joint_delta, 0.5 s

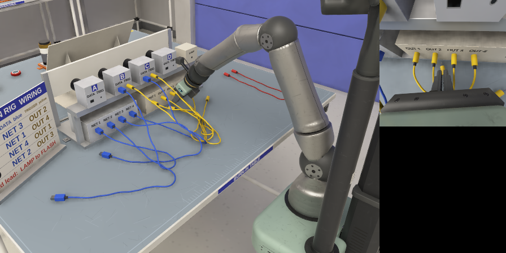R joints -7 22 -15 107 44 20 -51, 653 -24 54, 61 9 -79, 15 -99 0, 4. Torso joints 408. Base. Camera -270 861 752, 58 -60 -54, -73 -68 -2

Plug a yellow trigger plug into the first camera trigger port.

R513537521482521475492503 B500500500
